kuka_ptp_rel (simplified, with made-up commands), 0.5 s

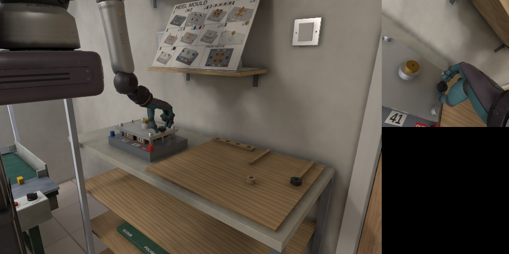R joints -47 65 -8 116 31 -44 8, 446 231 107, 18 1 -98, 98 13 18, 40, tips 15 19 124, 24 74 125, 7 74 126, -10 40 66, -21 39 59. Torso joints 875. Base. Camera -9 -557 380, 58 76 -29, 80 -60 -1

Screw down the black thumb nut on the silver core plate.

PTP_REL {A1 15.21, A2 0.71, A3 -4.44, A4 -5.81, A5 -62.20, A6 -4.90, A7 2.82}
GRIP(39.7)
